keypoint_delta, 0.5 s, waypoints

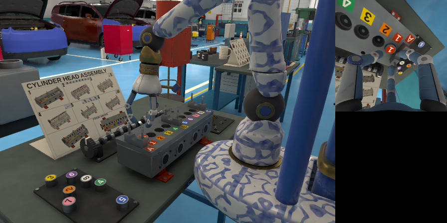R -68 316 722, -10 99 -13, -49 -16 -86, 42, tips 0 -29 146, 25 14 147, -25 14 146. Base. Camera 507, 1 37 93, 100 -2 0

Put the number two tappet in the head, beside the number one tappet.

R425469444493498519527506505t500500500i500500500m500500500 B500500500
